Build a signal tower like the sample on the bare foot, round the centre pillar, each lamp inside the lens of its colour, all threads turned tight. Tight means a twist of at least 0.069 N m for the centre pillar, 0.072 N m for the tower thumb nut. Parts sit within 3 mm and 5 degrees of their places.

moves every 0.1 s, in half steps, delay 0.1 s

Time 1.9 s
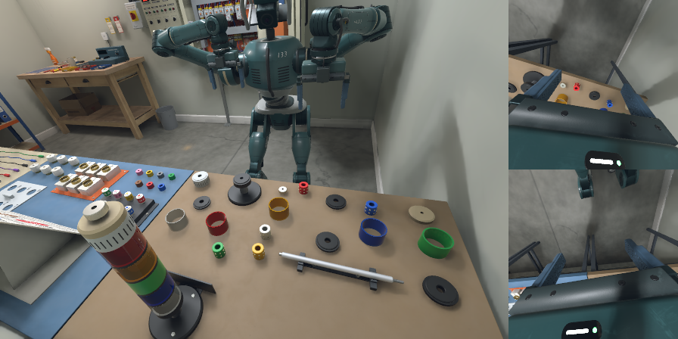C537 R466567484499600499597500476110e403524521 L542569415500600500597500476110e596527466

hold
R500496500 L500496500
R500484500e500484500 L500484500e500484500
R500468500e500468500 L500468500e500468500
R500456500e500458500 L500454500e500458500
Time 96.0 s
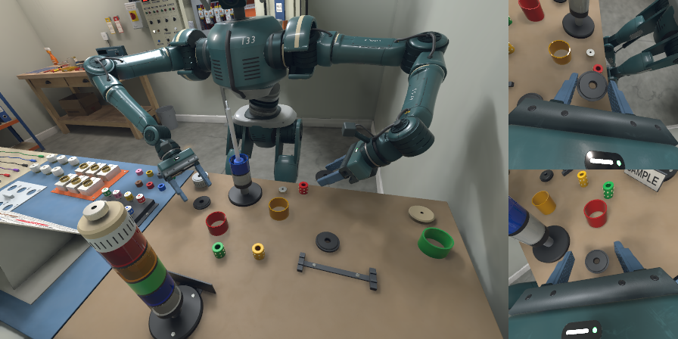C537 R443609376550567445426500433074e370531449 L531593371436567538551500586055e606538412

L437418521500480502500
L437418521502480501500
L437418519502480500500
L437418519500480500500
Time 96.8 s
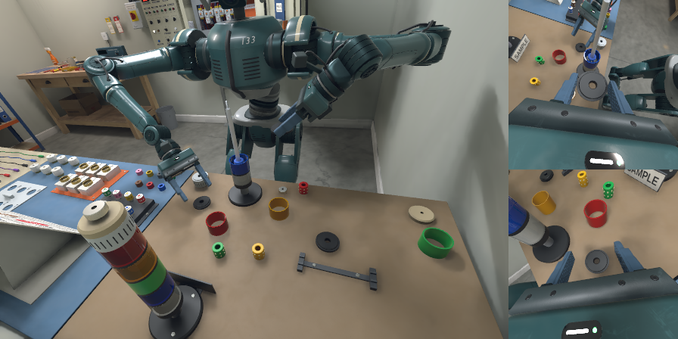C537 R443609376550567445426500433074e370531449 L504558379428567517524500597055e605535410

Re500500502 L443424518502480500500e475482463
L450434516502482501500
L462450513500488502500
L475464508500492502500
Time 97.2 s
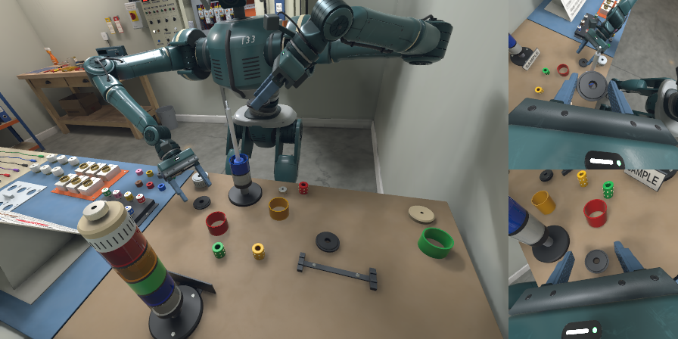C537 R443609376550567445426500433074e370531449 L492543383426567508511500599055e599532402

L487482505
L494494501500498500500
hold
hold
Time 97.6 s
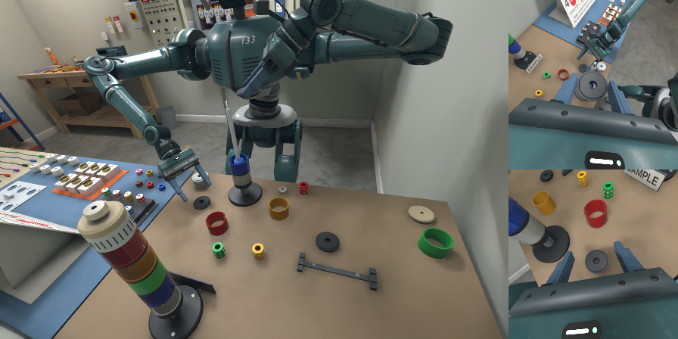C537 R443609376550567445426500433074e370531449 L490540384426567506508500600055e598531400

hold
L490500500
L476500502
L456500504
L442500506
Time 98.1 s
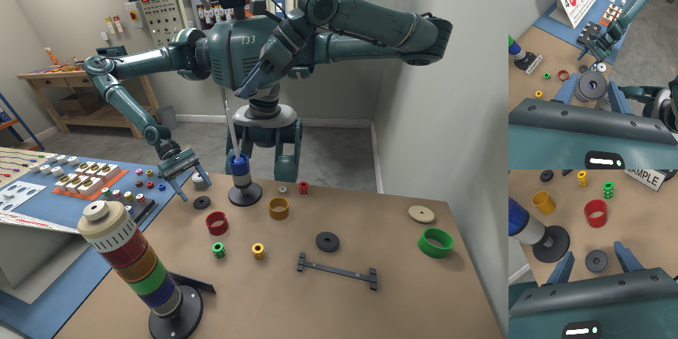C537 R443609376550567445426500433074e370531449 L486540384426567506508500600055e594530396

L446508505
L460518504
L480526501
L494532501
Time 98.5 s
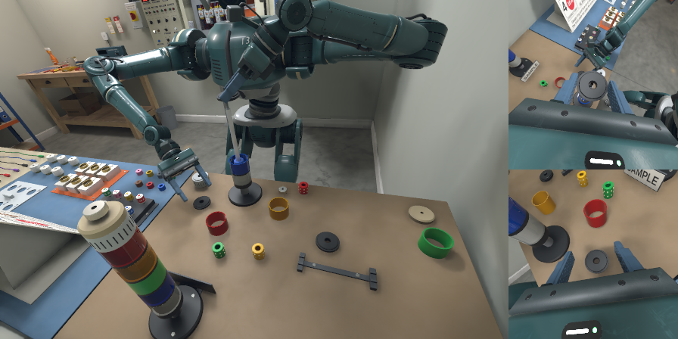C537 R443609376550567445426500433074e370531449 L476542385426567506508500600055e588530391

L500538500
L502544500
L500558500e513512509
L500574500
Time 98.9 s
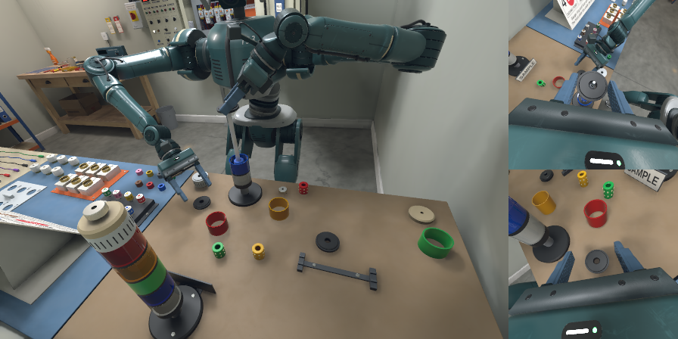C537 R443609376550567445426500433074e370531449 L476551385426567506508500600055e589533392

L500586500
L502594500
L502594500
L502588501
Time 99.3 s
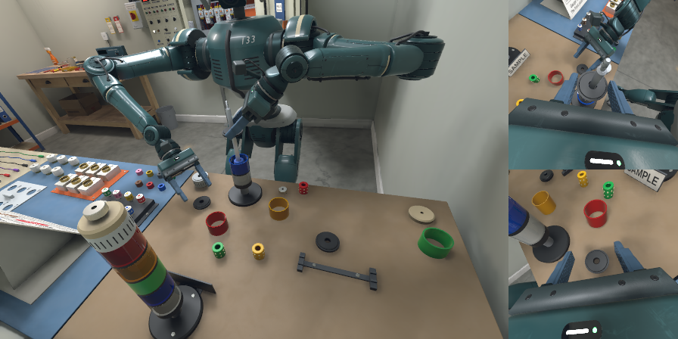C537 R443609376550567445426500433074e370531449 L476570385426567506508500600055e591539394

L502574500
L502556500500500498500
L502536500
L502522500500500498519
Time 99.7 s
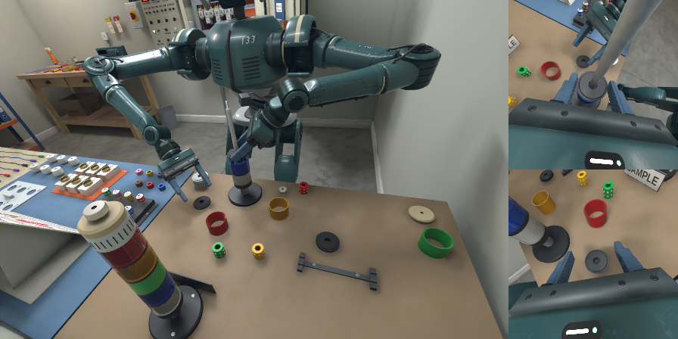C537 R443609376550567445426500433074e370531449 L476584385426567506508500600055e591543394

L502510500
hold
hold
hold
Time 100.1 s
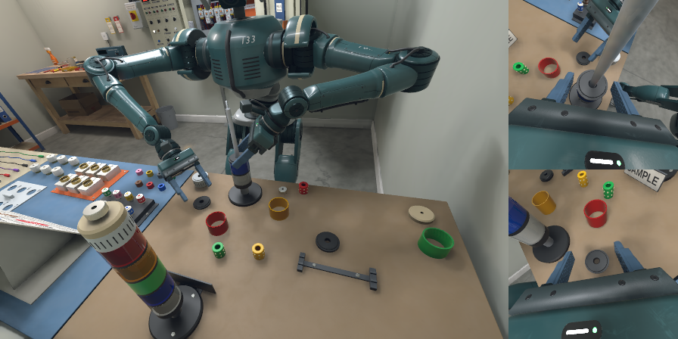C537 R443609376550567445426500433074e370531449 L476586385426567506508500600074e591544394

L508492500
L518484498
L534468496
L543460490500498502472
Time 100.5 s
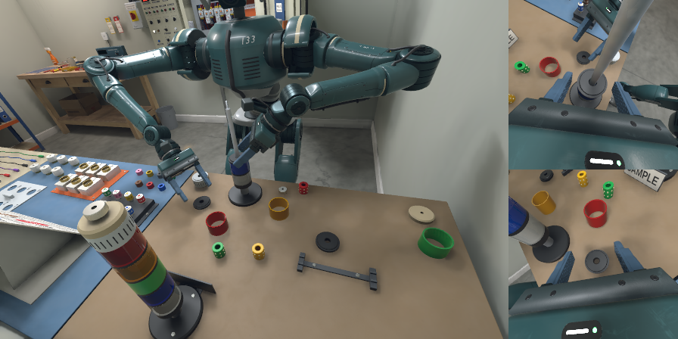C537 R443609376550567445426500433074e370531449 L479584385426567506508500600074e594542397

L532476461500494500500
L510500432500488500500
L487522413500484500500e473506474
L473536406500484500500e462510462
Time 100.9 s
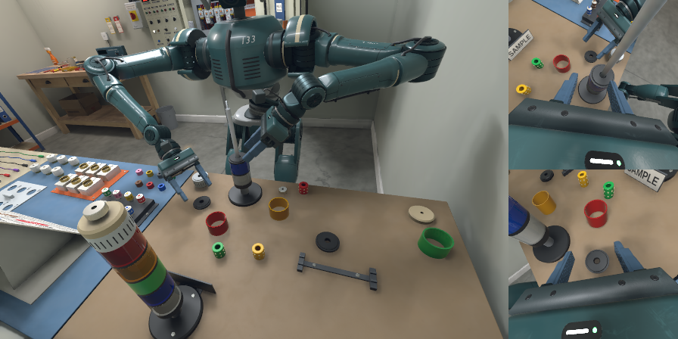C537 R443608376550567445426500433074e370531449 L484580377426567502503500600051e597541399

L466542403500482500500
L465546406500482500500
L460550411500482500500
L457554416500482500500
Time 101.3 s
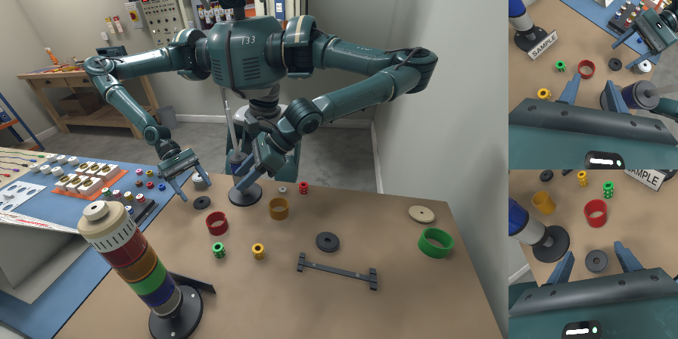C537 R443609376550567445426500433074e370531449 L477588357426567493491500600046e587544391

L452558421500480500500
L449560426498480499500
L452556437498484499500
L457548451500486500500
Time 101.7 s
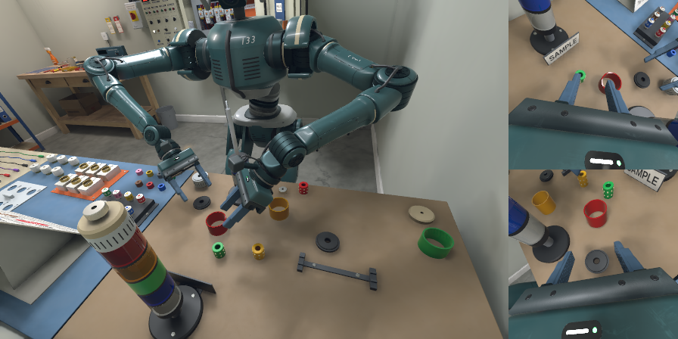C537 R443609376550567445426500433074e370531449 L467600340428567484478500597046e573550383

L469534466500490500500
L481522480498494500500
L492510492498496500500
L497504497
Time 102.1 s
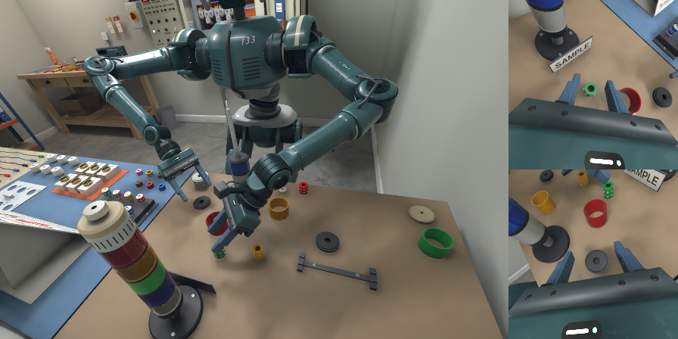C537 R443609376550567445426500433074e370531449 L460608332429567478470500596046e563555380

hold
L500500500
hold
L500506502
L500512502
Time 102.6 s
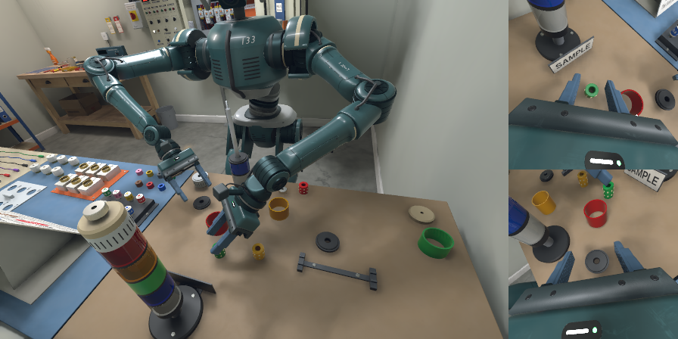C537 R443609376550567445426500433074e370531449 L460608332429567477470500595046e563555380

L500524502e494506499
L499532502e492508500
L499538504
L501538504500500500490
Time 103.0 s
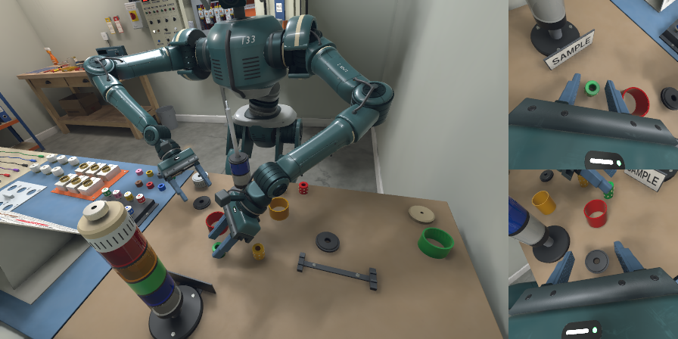C537 R443609376550567445426500433074e370531449 L460613332429567478470500595046e562556380

L502528500
L500516500
L500508500
hold
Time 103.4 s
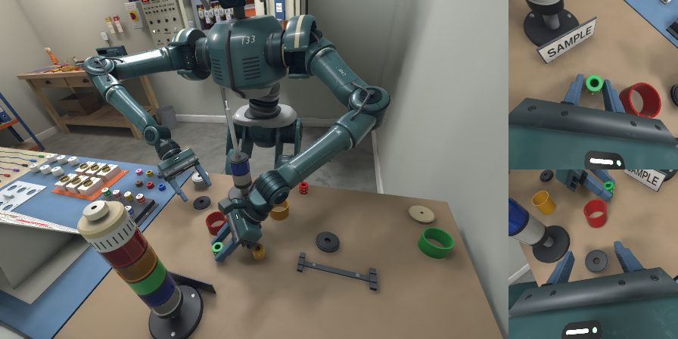C537 R443609376550567445426500433074e370531449 L460619332429567478470500595036e561559381

hold
L500498500500500500488
hold
hold
